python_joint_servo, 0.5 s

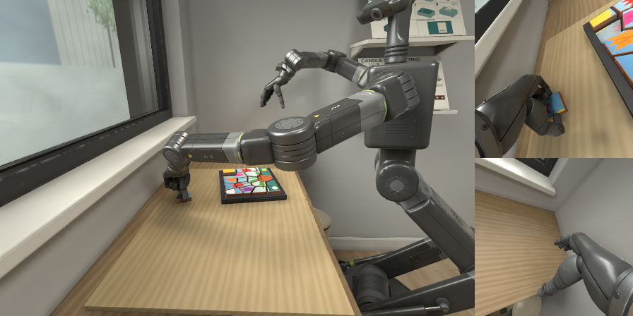R joints 122 45 -102 115 -106 85 -94, 485 -177 256, 0 -1 -100, 97 -26 0, 96, tips 15 -12 123, 21 106 124, 4 106 125, -13 107 122, -28 104 102. L joints 69 54 -68 59 104 -56 -50, 590 401 20, 1 0 -100, -74 68 -1, 27, tips 17 -18 107, 16 -75 107, 6 -44 74, -10 -40 66, -21 -39 59. Torso joints 259. Base. Camera 94 1006 395, 42 -85 -31, -90 -43 -3
right.servo_j([2.129, 0.778, -1.782, 2.016, -1.850, 1.491, -1.648])
right.gripper.move(0.096)
right.move_thumb(0.015, -0.012, 0.123)
right.move_index(0.021, 0.106, 0.124)
right.move_middle(0.004, 0.106, 0.125)
right.move_ring(-0.013, 0.107, 0.122)
right.move_little(-0.028, 0.104, 0.102)
left.servo_j([1.198, 0.945, -1.187, 1.033, 1.823, -0.980, -0.868])
left.gripper.move(0.027)
left.move_thumb(0.017, -0.018, 0.107)
left.move_index(0.016, -0.075, 0.107)
left.move_middle(0.006, -0.044, 0.074)
left.move_ring(-0.010, -0.040, 0.066)
left.move_little(-0.021, -0.039, 0.059)
torso.move(0.259)
base.move(0.000, 0.000, 0.000)

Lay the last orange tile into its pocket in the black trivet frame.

right.servo_j([2.128, 0.778, -1.783, 2.017, -1.852, 1.490, -1.647])
right.move_thumb(0.015, -0.013, 0.123)
left.servo_j([1.245, 0.970, -1.218, 1.078, 1.818, -0.990, -0.806])
left.gripper.move(0.012)
left.move_thumb(0.017, -0.023, 0.106)
left.move_index(0.017, -0.070, 0.106)
left.move_middle(0.006, -0.044, 0.068)
left.move_ring(-0.010, -0.040, 0.061)
left.move_little(-0.020, -0.039, 0.056)
